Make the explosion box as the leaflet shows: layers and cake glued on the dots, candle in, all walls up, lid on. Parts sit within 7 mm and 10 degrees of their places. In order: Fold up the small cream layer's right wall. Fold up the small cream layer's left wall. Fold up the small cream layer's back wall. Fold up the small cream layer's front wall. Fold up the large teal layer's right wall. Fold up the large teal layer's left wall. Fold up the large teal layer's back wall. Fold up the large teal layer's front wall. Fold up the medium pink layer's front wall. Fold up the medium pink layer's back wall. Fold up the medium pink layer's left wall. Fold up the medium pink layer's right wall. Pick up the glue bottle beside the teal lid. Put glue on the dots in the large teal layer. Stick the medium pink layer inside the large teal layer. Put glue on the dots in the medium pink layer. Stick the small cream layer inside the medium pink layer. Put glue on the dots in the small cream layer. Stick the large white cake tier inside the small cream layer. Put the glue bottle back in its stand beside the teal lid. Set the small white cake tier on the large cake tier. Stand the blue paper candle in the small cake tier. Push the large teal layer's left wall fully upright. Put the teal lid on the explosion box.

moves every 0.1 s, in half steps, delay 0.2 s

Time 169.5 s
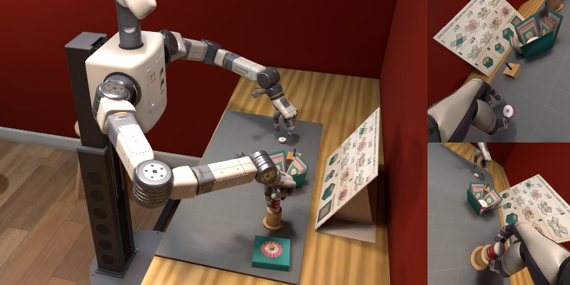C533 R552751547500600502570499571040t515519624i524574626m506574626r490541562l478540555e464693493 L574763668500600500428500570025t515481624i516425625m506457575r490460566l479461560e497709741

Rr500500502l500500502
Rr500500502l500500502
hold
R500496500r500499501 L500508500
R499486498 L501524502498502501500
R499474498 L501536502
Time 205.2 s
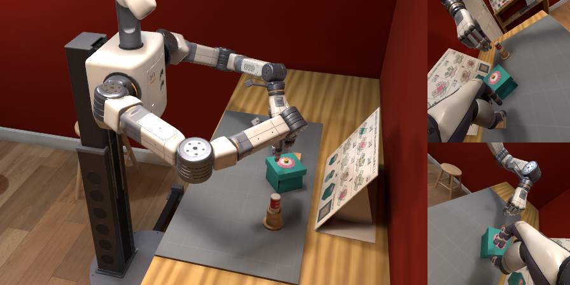C533 R554730577495600503508498600022t515528624i524565625m507565625r490540566l479539560e488688510 L560744637500600501482499598004t515467624i515439626m506456574r490460566l479461559e513711726

hold
hold
hold
hold
hold
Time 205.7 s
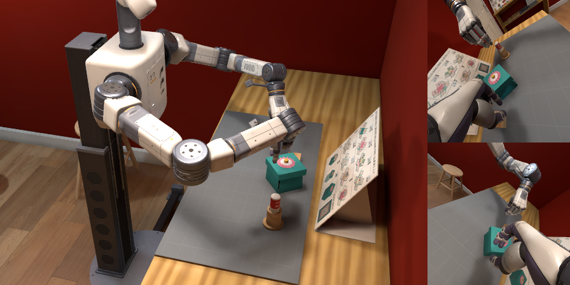C533 R553729576494600503508498600022t515528624i524565625m507565625r490540566l479539560e488688510 L560744637500600501482499598004t515467624i515439626m506456574r490460566l479461559e513711726

hold
hold
hold
hold
hold
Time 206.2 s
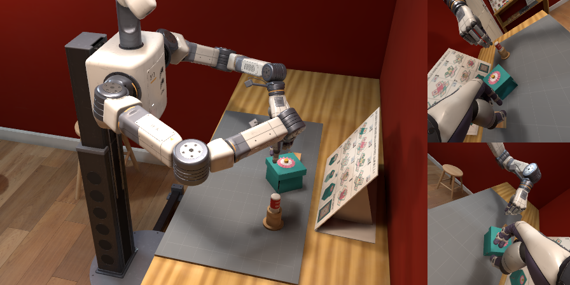C533 R553729576494600502508498600022t515528624i524565625m507565625r490540566l479539560e488688510 L560744637500600501482499598004t515467624i515439626m506456574r490460566l479461559e513711726

hold
hold
hold
hold
hold
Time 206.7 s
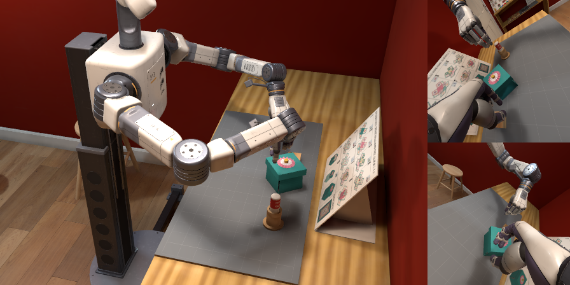C533 R553729576494600502508498600022t515528624i524565625m507565625r490540566l479539560e488688510 L560744637500600501482499598004t515467624i515439626m506456574r490460566l479461559e513711726

done
